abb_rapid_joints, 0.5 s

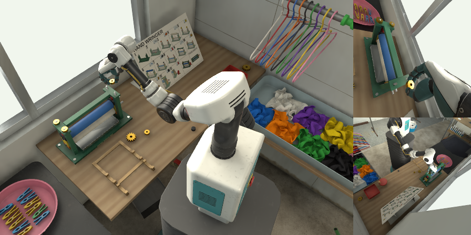R joints 55 12 78 20 -100 -27, 629 -301 247, -3 -13 -99, 89 44 -8, 18, tips 15 29 124, 23 62 125, 7 63 125, -10 43 55, -22 42 51. Torso joints 364. Base. Camera -99 468 1255, 29 -55 -78, -89 -46 0
MoveAbsJ [54.7,12.1,77.9,20.4,-99.8,-26.9], vmax, fine, tool0;
g_MoveTo 18.2;
Set_thumb [15.4,29.3,123.8];
Set_index [23.3,61.8,124.7];
Set_middle [6.5,63.3,125.3];
Set_ring [-10.4,43.1,55.5];
Set_little [-22.0,42.1,50.6];
Set_torso [363.9];
Set_base [0.0,0.0,0.0];

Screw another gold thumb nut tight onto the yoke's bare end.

MoveAbsJ [57.6,11.1,67.6,22.2,-92.0,-33.4], vmax, fine, tool0;
g_MoveTo 3.3;
Set_thumb [15.9,49.8,117.4];
Set_index [22.5,53.6,122.2];
Set_middle [5.8,50.8,120.3];
Set_ring [-10.6,43.5,55.3];
Set_little [-21.5,41.7,51.4];
